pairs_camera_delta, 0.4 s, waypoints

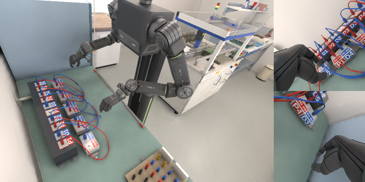R -479 -194 1109, -30 43 85, -87 24 -43, 11, tips 12 23 104, 13 56 105, 5 36 62, -8 34 56, -18 33 50. L -180 107 785, -43 83 35, 66 3 75, 10, tips 13 -23 104, 13 -56 105, 5 -37 62, -8 -33 55, -18 -32 50. Base. Camera 743, 18 -75 -64

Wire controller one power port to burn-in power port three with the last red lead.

R: position x=+96 y=+2 z=+76 rotation rx=+14.9 ry=-9.4 rz=+9.0 thumb thumb_x=+0 thumb_y=+0 thumb_z=+0 index index_x=+0 index_y=+0 index_z=+0 middle middle_x=+0 middle_y=+0 middle_z=+0 ring ring_x=+0 ring_y=+0 ring_z=-1 little little_x=+0 little_y=+0 little_z=+0 | L: position x=+153 y=+56 z=+80 rotation rx=-14.8 ry=+7.2 rz=-24.6 grip=+1 thumb thumb_x=+0 thumb_y=+0 thumb_z=+0 index index_x=+0 index_y=+0 index_z=+0 middle middle_x=+0 middle_y=+0 middle_z=+0 ring ring_x=+0 ring_y=+0 ring_z=+0 little little_x=+0 little_y=+0 little_z=+0 | base forward=+0 left=+0 turn_left=+0.0
